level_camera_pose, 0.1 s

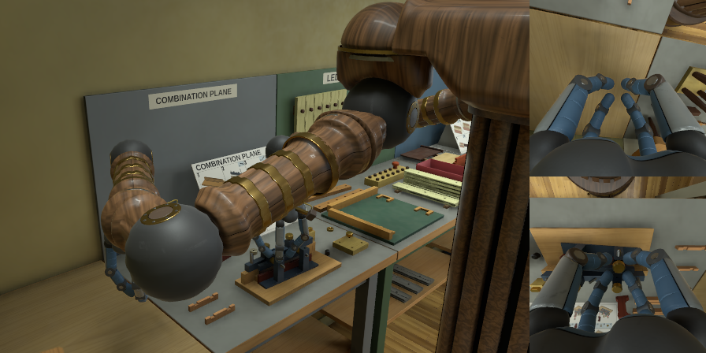R 46 621 1145, 0 100 -1, -100 0 3, 34, tips 0 -27 179, 27 0 178, 0 27 179, -27 0 179. L -251 558 865, 0 100 0, 99 0 13, 25, tips 0 22 179, 23 0 179, 0 -23 179, -22 0 179. Base. Camera 728, 0 33 94, 100 -1 0
R511655536500600499400500503034t500500500i500500500m500500500r500500500 L437640466500600500599500513025t500500500i500500500m500500500r500500500 B500500500

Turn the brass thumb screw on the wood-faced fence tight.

R511655536500600499400500510026t500504500i496500500m500496500r504500500
